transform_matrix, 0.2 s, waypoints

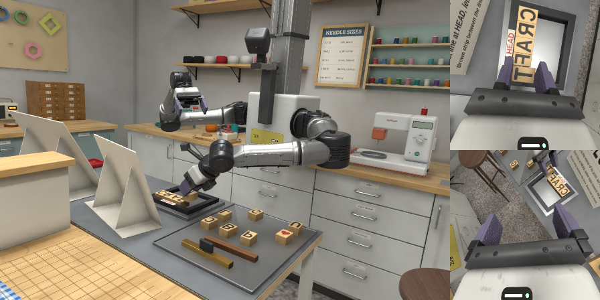R 471 -36 307, 11 77 -63, 98 -20 -8, 94. L 614 193 82, 19 -66 -73, -96 -27 0, 41. Base. Camera 1122 1004 409, -61 -77 -20, -79 61 6
right matrix: 0.191 0.975 0.109 0.471 0.606 -0.205 0.768 -0.036 0.772 -0.081 -0.630 0.307; gripper: 0.094
left matrix: 0.202 -0.962 0.186 0.614 -0.699 -0.275 -0.660 0.193 0.686 0.003 -0.727 0.082; gripper: 0.041
base: 0.000 0.000 0.000

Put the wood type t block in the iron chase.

right matrix: 0.191 0.975 0.109 0.471 0.606 -0.205 0.769 -0.036 0.772 -0.081 -0.630 0.307
left matrix: 0.202 -0.962 0.186 0.614 -0.699 -0.274 -0.661 0.194 0.686 0.004 -0.728 0.081; gripper: 0.030
